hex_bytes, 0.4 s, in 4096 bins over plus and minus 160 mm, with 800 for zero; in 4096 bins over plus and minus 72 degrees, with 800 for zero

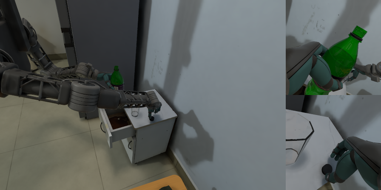R 123 717 742, 0 100 0, 46 0 89, 46, tips 15 16 124, 24 78 125, 7 77 126, -10 40 66. L -103 572 820, 70 41 -58, -63 -1 -77, 65, tips 15 -8 124, 20 -87 126, 3 -89 125, -13 -89 121. Base. Camera 766, 5 61 79, 100 -9 0

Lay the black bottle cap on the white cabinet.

8087683F47F68077FF84B80080080080080080080080080080080080080080080080080080078D800800800800800800800800800800800800800800800
